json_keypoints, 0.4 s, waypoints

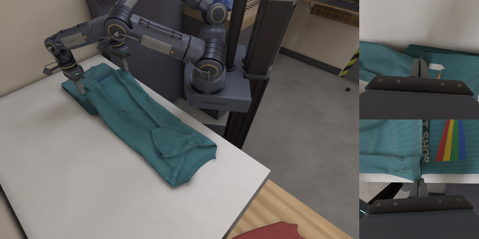R 495 31 114, -15 10 -98, 81 -56 -18, 4. L 640 233 113, -15 11 -98, 80 -57 -18, 3. Base. Camera 83 902 756, 9 -65 -75, -99 -14 0
{"right": {"points": [512.4, 19.1, 231.9, 485.3, 37.2, 115.8, 504.3, 23.9, 111.7]}, "left": {"points": [657.7, 220.2, 230.7, 649.3, 226.9, 110.6, 630.8, 239.9, 114.9]}, "base": [0.0, 0.0, 0.000]}

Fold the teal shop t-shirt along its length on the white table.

{"right": {"points": [509.1, 21.1, 233.2, 483.6, 38.1, 116.7, 499.9, 26.7, 113.2]}, "left": {"points": [654.5, 222.3, 232.2, 646.0, 229.2, 112.3, 628.6, 241.4, 116.1]}, "base": [5.0, -3.2, 0.000]}
